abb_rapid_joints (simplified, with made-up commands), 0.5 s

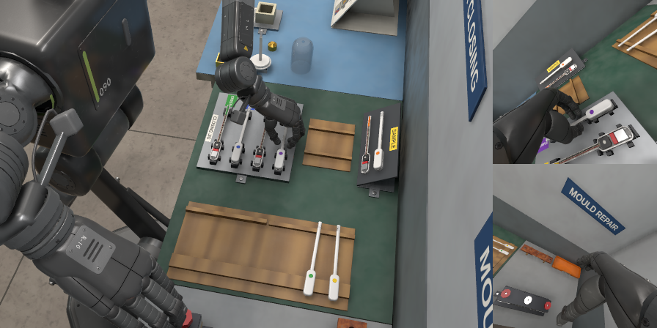R joints 41 111 -10 125 105 -73 31, 310 -383 494, 0 0 -100, 100 0 0, 96, tips 15 -12 123, 21 106 124, 4 106 125, -13 107 122, -28 104 102. L joints 26 63 -84 124 -9 -69 101, 302 261 29, 7 1 -100, -97 -22 -7, 15, tips 14 -32 125, 24 -61 126, 6 -61 126, -10 -39 61, -22 -41 55. Torso joints 380. Base. Camera 532 -590 1102, -22 56 -80, 93 36 0
T_ROB_R: MoveAbsJ [40.7,111.2,-9.7,125.3,104.6,-73.4,30.8], v10, fine, tool0;
T_ROB_R: g_MoveTo 96.0;
T_ROB_R: Set_thumb [14.9,-12.0,123.1];
T_ROB_R: Set_index [21.1,105.6,124.2];
T_ROB_R: Set_middle [3.9,106.3,125.3];
T_ROB_R: Set_ring [-12.5,106.7,121.6];
T_ROB_R: Set_little [-28.2,104.4,102.2];
T_ROB_L: MoveAbsJ [26.5,63.0,-83.5,123.9,-8.9,-68.6,101.3], v10, fine, tool0;
T_ROB_L: g_MoveTo 14.7;
T_ROB_L: Set_thumb [14.4,-31.6,124.6];
T_ROB_L: Set_index [24.0,-61.2,125.5];
T_ROB_L: Set_middle [5.9,-61.5,125.9];
T_ROB_L: Set_ring [-9.8,-39.3,61.4];
T_ROB_L: Set_little [-22.1,-40.9,55.3];
Set_torso [380.3];
Set_base [0.0,0.0,0.0];

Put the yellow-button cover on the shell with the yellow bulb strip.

T_ROB_L: MoveAbsJ [28.1,62.9,-82.3,126.7,-6.0,-71.3,99.1], v40, fine, tool0;
T_ROB_L: g_MoveTo 13.2;
T_ROB_L: Set_thumb [14.6,-33.1,124.1];
T_ROB_L: Set_index [24.0,-61.0,125.1];
T_ROB_L: Set_middle [5.9,-61.3,124.9];
T_ROB_L: Set_ring [-9.6,-39.1,64.4];
T_ROB_L: Set_little [-20.9,-39.5,59.0];
Set_base [-0.1,0.0,0.0];
